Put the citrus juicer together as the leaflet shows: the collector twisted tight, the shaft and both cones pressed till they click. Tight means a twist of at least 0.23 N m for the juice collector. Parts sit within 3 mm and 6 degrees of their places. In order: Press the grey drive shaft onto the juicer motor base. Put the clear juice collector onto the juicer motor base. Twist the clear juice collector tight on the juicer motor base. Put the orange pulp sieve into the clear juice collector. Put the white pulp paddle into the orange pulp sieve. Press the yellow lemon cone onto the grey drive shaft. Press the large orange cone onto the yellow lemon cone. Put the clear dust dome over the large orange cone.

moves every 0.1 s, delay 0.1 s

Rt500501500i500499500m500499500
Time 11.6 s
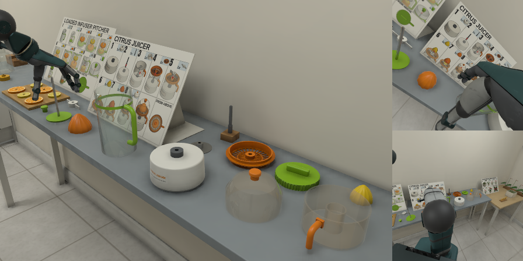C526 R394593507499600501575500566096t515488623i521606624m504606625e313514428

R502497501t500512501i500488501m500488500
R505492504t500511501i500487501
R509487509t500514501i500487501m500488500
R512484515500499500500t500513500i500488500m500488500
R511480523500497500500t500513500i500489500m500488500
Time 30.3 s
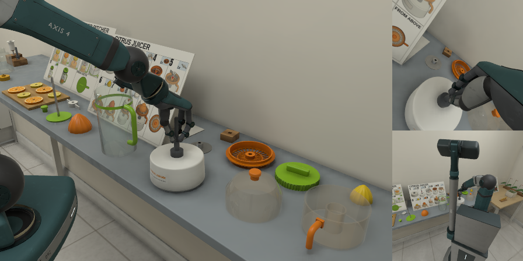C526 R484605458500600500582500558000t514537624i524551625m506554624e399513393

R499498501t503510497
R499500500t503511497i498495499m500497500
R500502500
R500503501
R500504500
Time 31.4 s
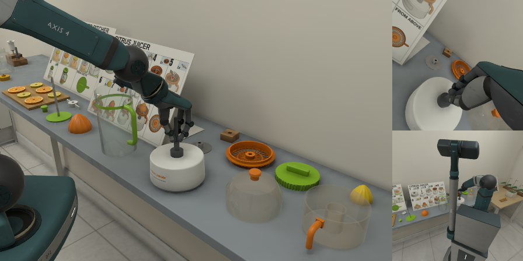C526 R484605458500600500581500558000t515537624i523551626m506554625e399513393

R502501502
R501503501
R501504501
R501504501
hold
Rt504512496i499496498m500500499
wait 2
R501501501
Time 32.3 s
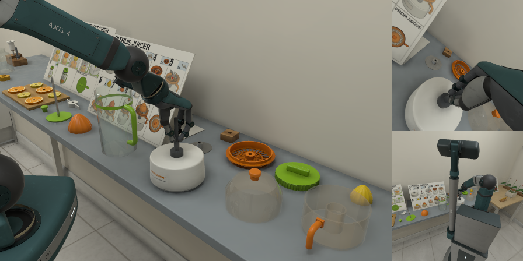C526 R484605458500600500581500558000t515536624i523550625m506553624e399513393

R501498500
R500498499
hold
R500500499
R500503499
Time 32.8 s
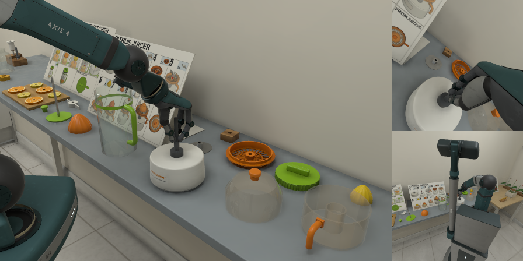C526 R484605458500600500582500558000t515537624i524551625m506554624e399513393

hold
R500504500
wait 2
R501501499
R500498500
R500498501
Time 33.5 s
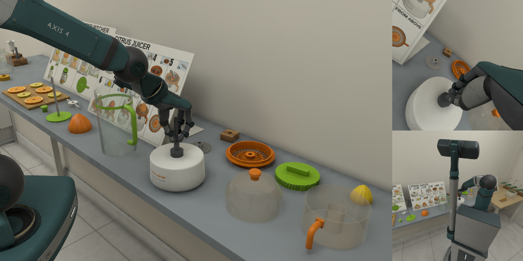C526 R484605458500600500582500558000t515537624i524551625m506554624e398513393

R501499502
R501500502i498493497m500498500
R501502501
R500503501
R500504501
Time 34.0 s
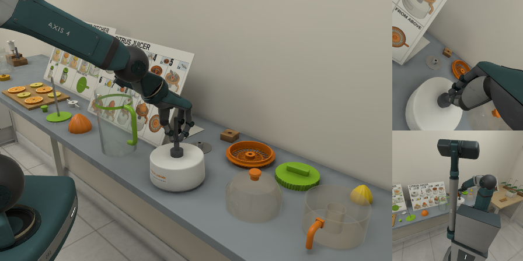C526 R484605458500600500581500558000t515537624i523550625m506553624e399512393

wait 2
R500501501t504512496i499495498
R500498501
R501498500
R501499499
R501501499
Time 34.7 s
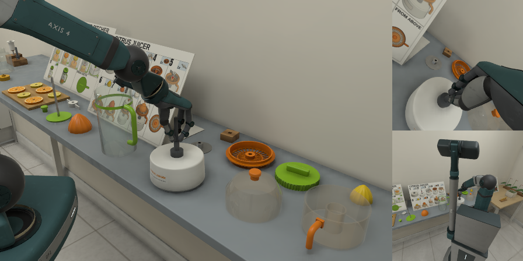C526 R484605458500600500581500558000t516537624i524550625m506554625e399513393

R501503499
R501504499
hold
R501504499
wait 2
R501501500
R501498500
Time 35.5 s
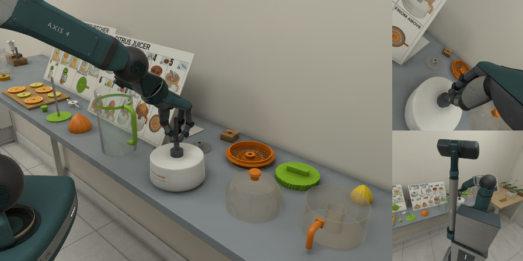C526 R484605458500600500581500558000t516537624i524550625m506553625e399513393

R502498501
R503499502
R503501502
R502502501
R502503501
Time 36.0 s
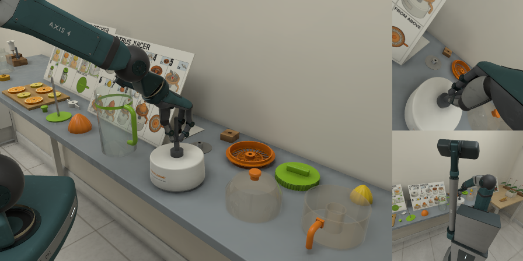C526 R485605458500600500582500558000t516536624i524549625m506553624e399513393

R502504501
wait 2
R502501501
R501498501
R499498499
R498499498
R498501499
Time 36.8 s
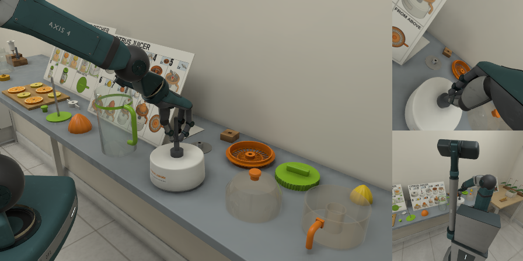C526 R484605458500600500581500558000t516537624i524550625m506554625e398513393

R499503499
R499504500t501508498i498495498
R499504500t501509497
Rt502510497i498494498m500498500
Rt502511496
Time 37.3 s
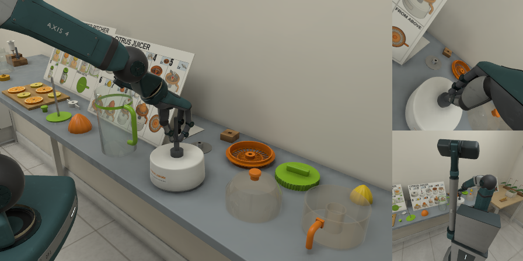C526 R484605458501600500581499558000t515538624i524550625m506554625e398513393

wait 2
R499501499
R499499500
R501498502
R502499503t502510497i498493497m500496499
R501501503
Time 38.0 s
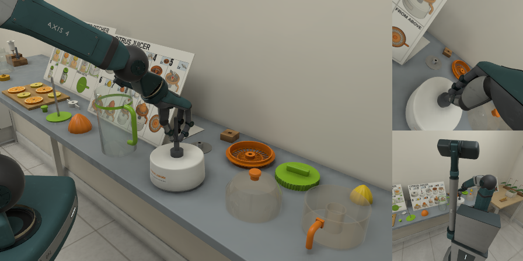C526 R484605458500600500581500558000t515537624i524550625m506554625e399513393

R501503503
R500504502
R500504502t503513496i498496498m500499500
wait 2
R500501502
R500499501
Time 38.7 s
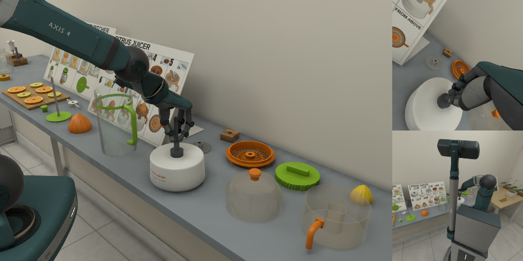C526 R484605459500600500581500558000t515536624i523549624m506552625e399513393

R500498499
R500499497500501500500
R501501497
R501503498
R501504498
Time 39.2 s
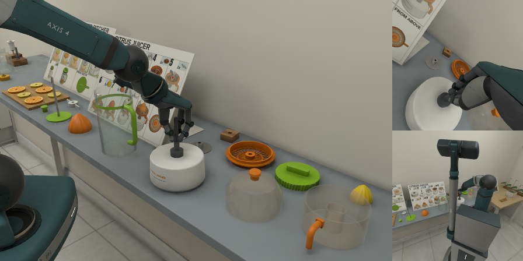C526 R484605458500600500582500558000t516537624i524551625m506553625e399513393

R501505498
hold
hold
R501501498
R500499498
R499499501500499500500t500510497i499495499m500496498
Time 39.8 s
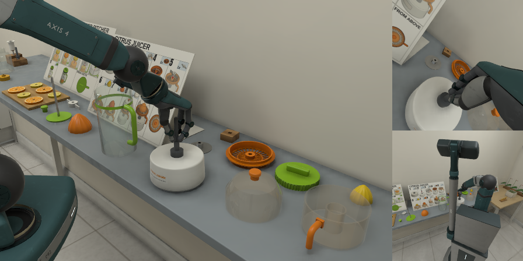C526 R484605458500600500582500557000t516538624i524551625m506554625e398513393

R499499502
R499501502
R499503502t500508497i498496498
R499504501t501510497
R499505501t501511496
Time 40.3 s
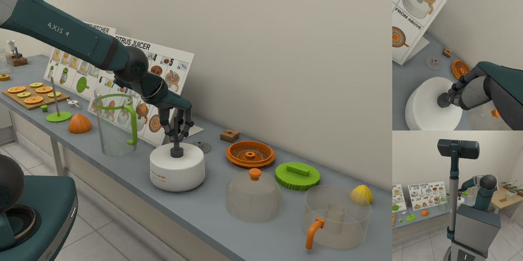C526 R484605458501600500581499558000t515537624i524550625m506553625e399513393

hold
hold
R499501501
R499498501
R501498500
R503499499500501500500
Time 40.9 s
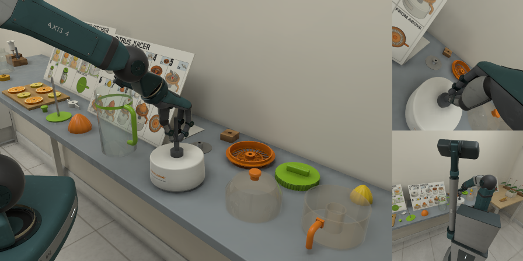C526 R484605458500600500581500558000t515537624i523551625m507554625e398513393

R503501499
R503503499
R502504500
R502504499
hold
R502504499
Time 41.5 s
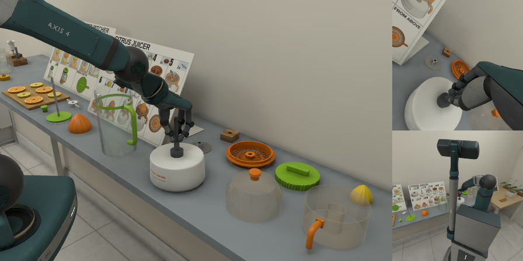C526 R484605458501600500582499558000t516536624i523550625m507553624e399512393

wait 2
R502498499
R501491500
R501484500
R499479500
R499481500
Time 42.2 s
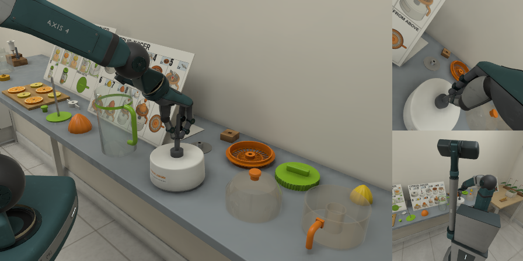C526 R485601458500600500582500557000t515538624i524551625m507554625e397513391

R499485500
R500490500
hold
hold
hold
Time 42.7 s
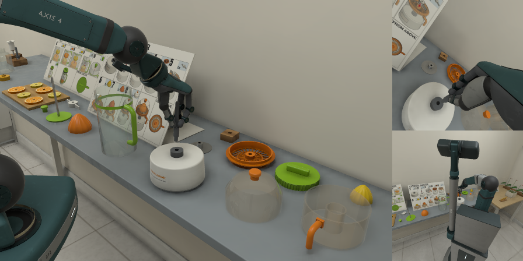C526 R484595458500600500582500558000t515538624i524551625m507554625e395513390

R499505500500498499500
R499509500500497498500
R499511500500497497500
R499511500500497497500
R499510500500498498500
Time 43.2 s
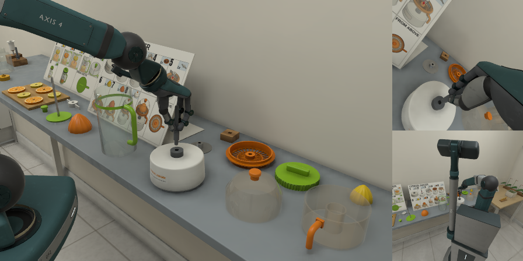C526 R484599458504600500580497560000t515538624i524551625m507554625e395513391

R500507500
R500505500
R500503500
R500503500
R500503500
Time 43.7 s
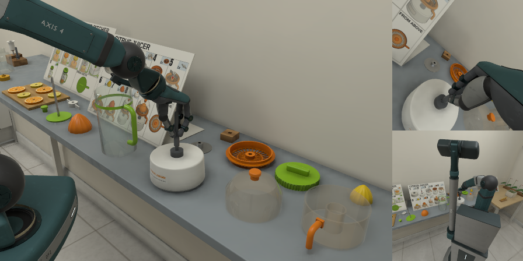C526 R484602458505600500579496561000t515538624i524551625m507554625e396513391

hold
hold
hold
R500503500
R500507499
R500507499
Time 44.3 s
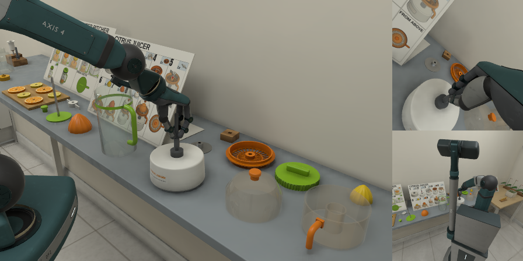C526 R484604458505600500579496561000t515538624i524551625m507554625e397513392

R500505500
R500504500
R500504500
R500504500
hold
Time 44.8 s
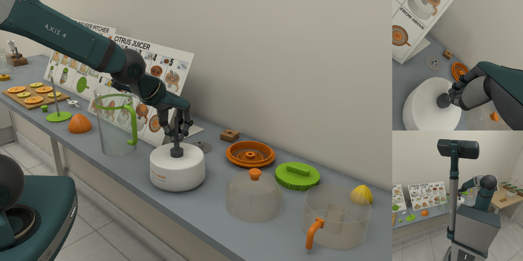C526 R484605458505600500579496561000t515537624i523551625m507554625e398513392

R500502500
R500500500
R500499500
R500498500
hold
R501498500
hold
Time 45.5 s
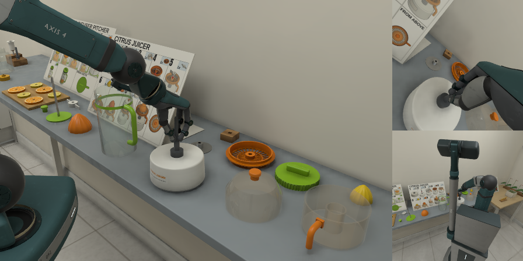C526 R484605458505600500579496561001t515537624i524551625m507554625e397513392

hold
R500499500t500505498i500498499m500498499
R500500500t500501500i500500501m500501500
Rt500498500i500502500m500502500
R500499500t500496500i500505500m500504500
R501493500t500490500i500514499m500512500
R501485500t500475499i500526499m500519499
R500476499t500476500i500525500m500521500
R500470499t500484500i500519500m500518500
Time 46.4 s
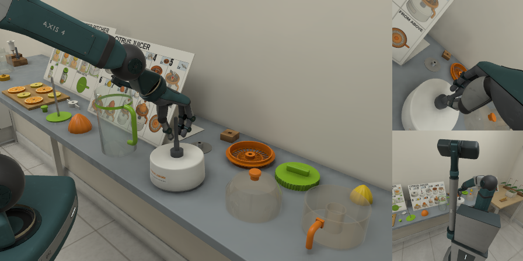C526 R484601458505600500579496561033t515521624i524570625m507569625e395513390

R500470499
R503473498500501500500
R512482493500503500500
R522491487500506500500
R533499481500509501500
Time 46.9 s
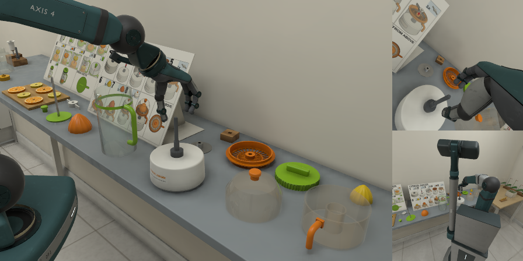C526 R487588456505600500581496559058t515510624i524583625m507583625e393513390

R541503476500511501500
R546506472500512500500
R549508469500512500500
R550510468500512500500
R550512468500512500500
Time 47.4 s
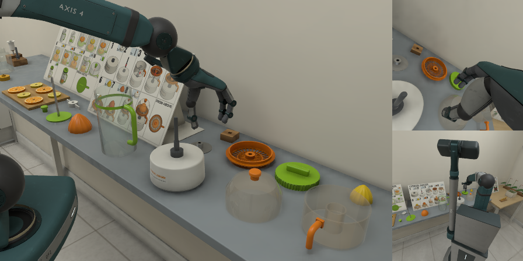C526 R510590444503600499591498541058t515510624i524583625m507583625e407513397

R550513468500511500500
R550513467500510500500
R550514467500510500500
R549514468500509500500
R548514469500508500500
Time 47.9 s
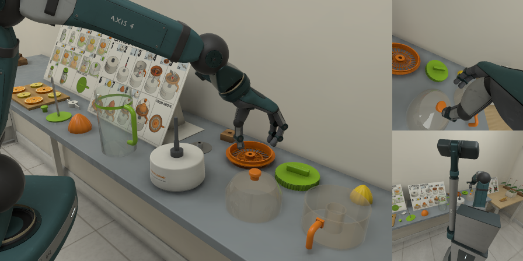C526 R535597429501600499597499523058t515510624i524583625m507583625e428517401

R548515469500508500500
R549515469500508500500
R547515470500507500500
R542514473500506499500
R535514477500505499500
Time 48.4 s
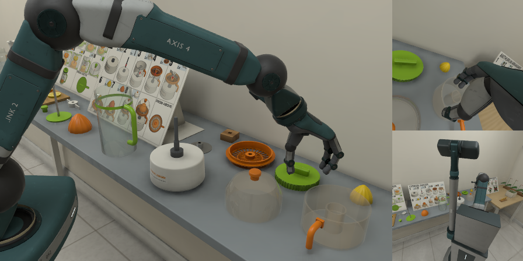C526 R560604414499600500600501510058t515510624i524583625m507583625e450527399

R526512483500503499500
R518510488500502499500
R509506493
hold
hold
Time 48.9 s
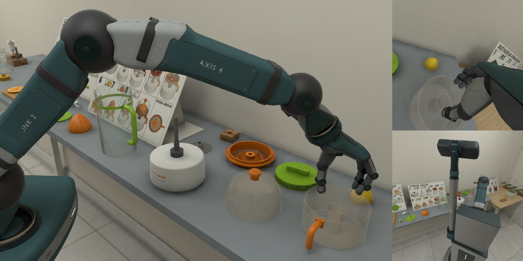C526 R570610408499600500600501505058t515510624i524583625m507583625e457533398

hold
R499506499
R498513499
R499521499
R500525500
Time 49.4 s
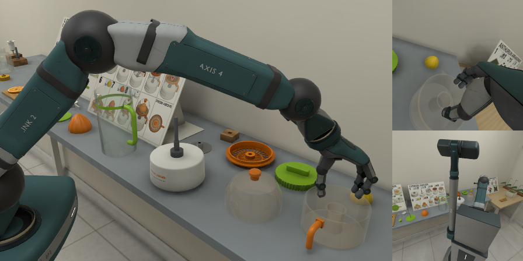C526 R570613408500600500600500505058t515510624i524583625m507583625e458534398

R500524500
R500519500
R500513500
R500509500
R500505500
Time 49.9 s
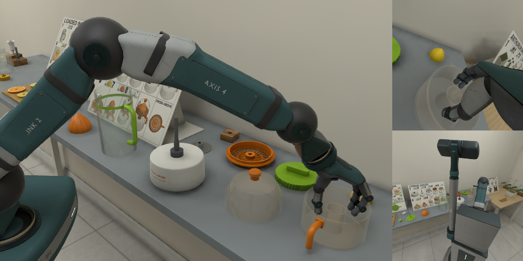C526 R570623408500600500600500505058t515510624i524583625m507583625e460536398

hold
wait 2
Rt500506500i500495500m500495500
hold
Rt500506500i500495500m500495500
Rt500504500i500495500m500495500
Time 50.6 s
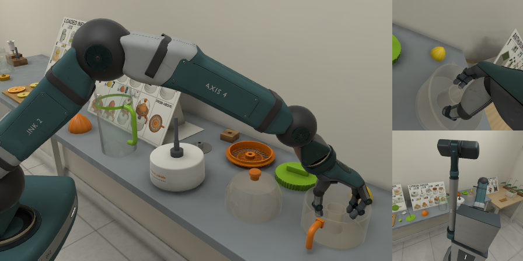C526 R570624408500600500600500505049t515515624i524579625m507579625e460536398

Rt500504500i500495500m500495500
Rt500504500i500495500m500495500
Rt500504500i500496500m500495500
Rt500499500i500496500m500495500
Ri500496500m499500500
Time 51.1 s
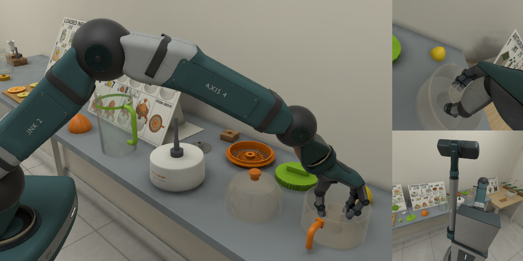C526 R570624408500600500600500505039t515517625i524571625m506572625e460536398

Rt500505499i500499500m500498499
Rt501514497i499497499m500496498
Rt501520496i499495499m500492498
R500497500t501514498i499495499m500494499
R500491500t501514498i499494499m500493498
R499484500i499493499m500492498
R499477500
R496469502t501515497i499492499
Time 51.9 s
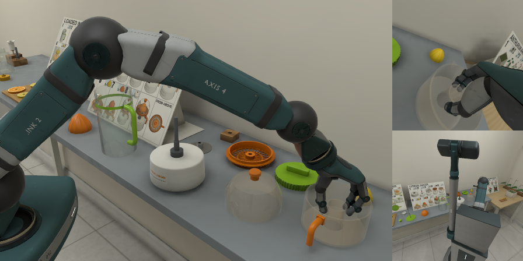C526 R570620408500600500600500505036t516521624i524572625m507572625e459534398

R492460505500499500500t501517496i499491498m499491497
R485456509500498500500t501519496m499490497
R478455513500497500500
R471458517500496500500
R465461521500496501500
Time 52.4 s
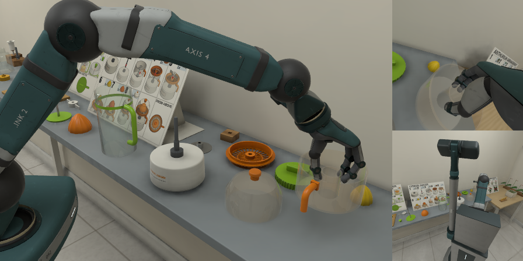C526 R562599412500600500600500508035t515521624i524571625m506571625e446525399

R461467523500495501500
R459472526500494501500
R457476527500494501500
R456478528500494501500
R455481528500493500500
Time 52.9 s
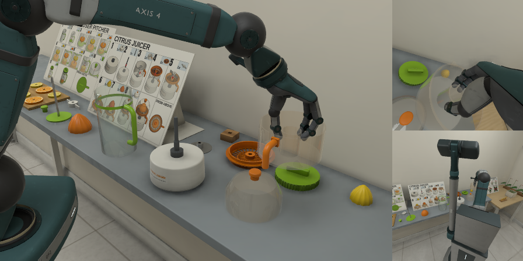C526 R541583424500600500598500518035t515521624i524571625m506571625e425516400

R453484529500492500500
R453486530500492501500
R453488531500491501500
R453490531500490501500
R451492531500490501500
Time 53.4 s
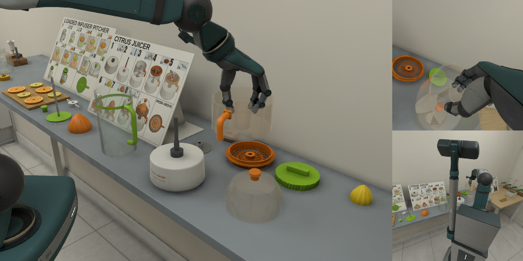C526 R517575438501600500594499533035t515521624i524571625m506571625e405513396

R451494531500489501500
R452496532500488501500
R455499530500489501500
R460503527501490501500
R468505522501492501500
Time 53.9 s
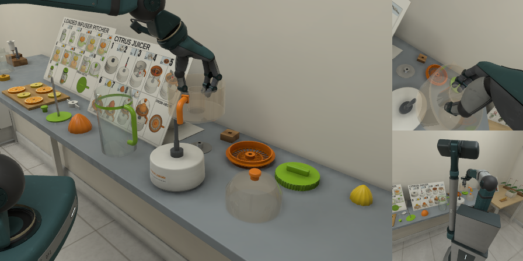C526 R493573452501600500586500551035t515521624i524571625m506571625e393513390

R477507516500494501500
R485507511500496501500
hold
hold
hold
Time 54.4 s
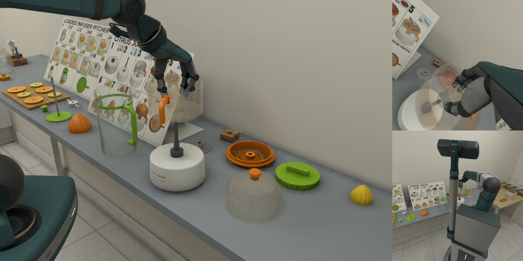C526 R484576458500600500582500558035t515521624i524571625m506571625e391513388

hold
R499508501
R499517501
R500525501t500519495m501491497
R500529500
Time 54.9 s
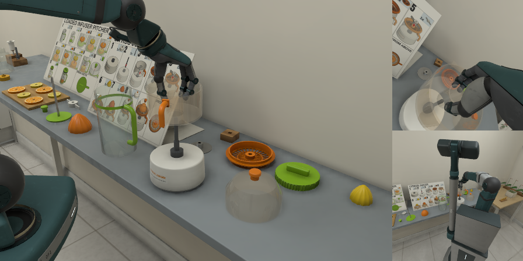C526 R484581458500600500582500558035t515521624i524571625m506571625e392513388

R500531500
R500532500
R500531500
R500529499
R500522499
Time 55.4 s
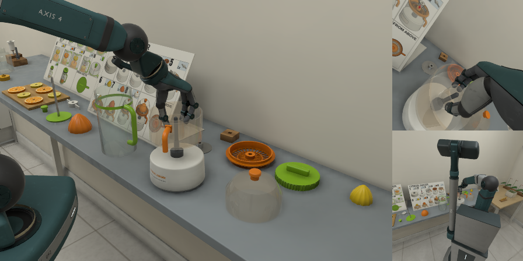C526 R484597459500600500582500558035t514521624i524571625m507572625e396513391

R500515500
R499510500
R500506500
R500504499
Rt502519496
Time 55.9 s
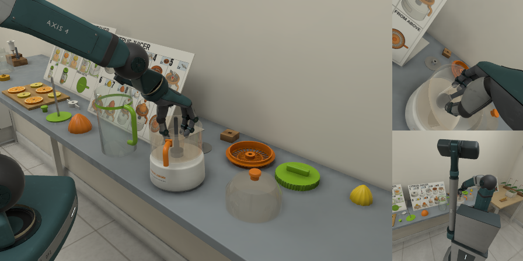C526 R484604458500600500582500558035t514521624i524571625m507572625e398513393

hold
hold
R500503500
R500506500
R500506500
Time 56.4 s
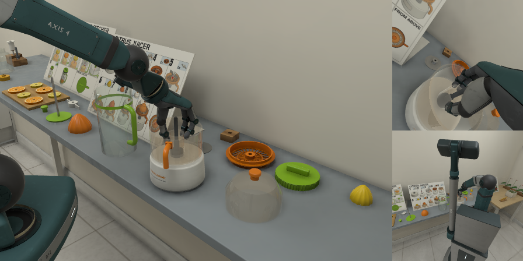C526 R484606458500600500582500558035t514521624i524571625m507571625e399513393

R500505500
Rt503519496
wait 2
Rt502510498i499496499m500495499
R499502500t499500500i500500501m500499500
Rt500498500i500502500m500502500
R499500500t500496500i500504500m500504500
R500494500t501491500i500510499m500510500
R500487500i500511500m500511500
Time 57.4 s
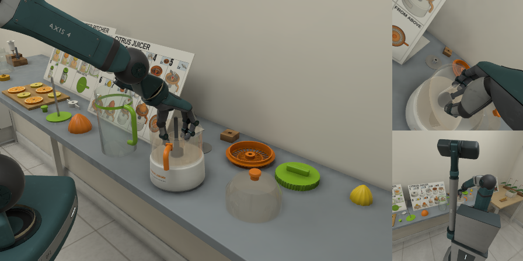C526 R484606458500600500582500558041t514518624i524574625m507575625e399513393

R500480500i500507500m500507500
R500475500t500498500m500502500
R500470500
R500469500m500499500
R500473500
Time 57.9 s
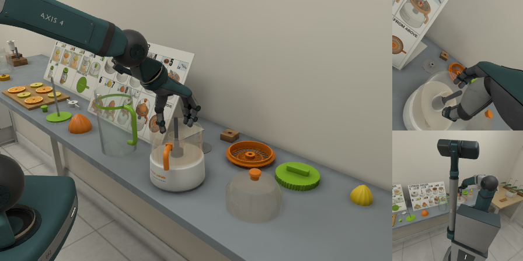C526 R484593458500600500582500558057t515511624i524583625m507583625e394513390

R500480500
R500489500
hold
hold
hold
